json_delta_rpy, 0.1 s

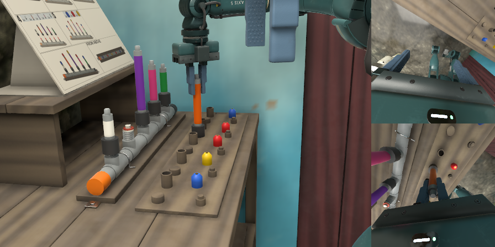R 411 -416 136, 0 0 -100, -92 -40 0, 19. L 368 224 321, 0 0 -100, 0 -100 0, 110. Base. Camera 453 629 365, -1 -96 -29, -100 2 -4

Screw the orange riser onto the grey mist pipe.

{"right": {"position": {"x": 1.1, "y": 0.6, "z": 9.6}, "rotation": {"roll": 0.0, "pitch": 0.1, "yaw": 0.5}, "grip": 0.00}}
